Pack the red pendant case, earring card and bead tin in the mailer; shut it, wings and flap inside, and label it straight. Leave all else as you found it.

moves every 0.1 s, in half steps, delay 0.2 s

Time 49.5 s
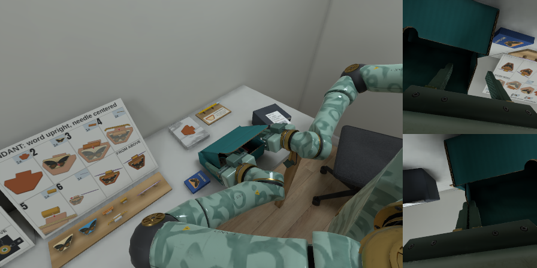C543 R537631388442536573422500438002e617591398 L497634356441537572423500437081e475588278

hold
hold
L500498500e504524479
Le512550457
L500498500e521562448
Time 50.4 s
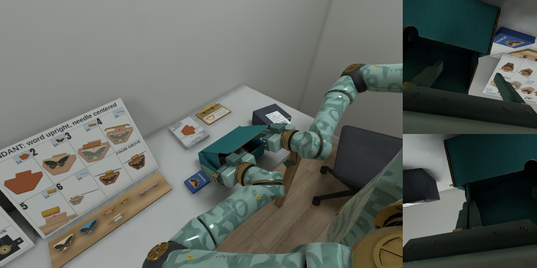C543 R537631388442536573422500438002e617591398 L497634356441538571423499437110e479599268

Le548558460
L497496500e554556462
L497496500501498502500e560554466
L499498498e567552468
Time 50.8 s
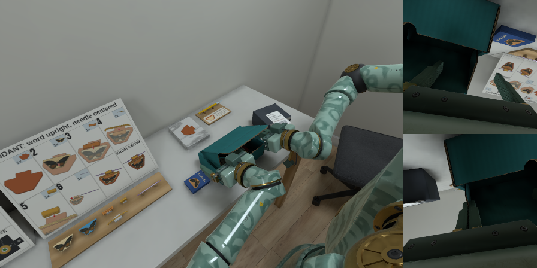C543 R537631388442536573422500438002e617591398 L497634356442538572422500437110e487612259

L499498498e571550470
L496498498e576548474
L506492482501498502500e565536472
L525482460
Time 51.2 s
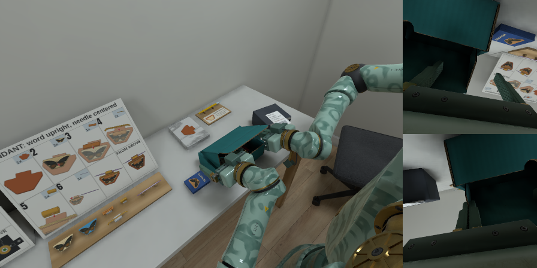C543 R537631388442536573422500438002e617591398 L497634356442539572422500437110e501623252

L509478440
R502502499498500497500 L465486426
L425492430499504496500e428436411
R500504500 L405494447495510491500e403406421
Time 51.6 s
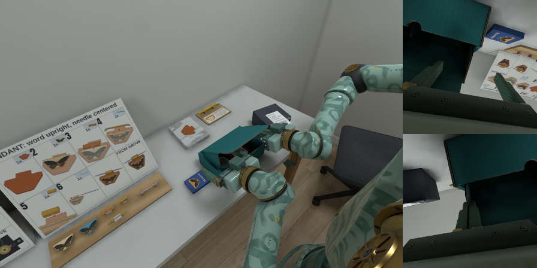C543 R537631388442536573422500438002e617591398 L499631349441538571423499437110e510627244

L415490498486522483500e395402473
L438484561477536470500
L459480600472542464500
L472474611470544462500
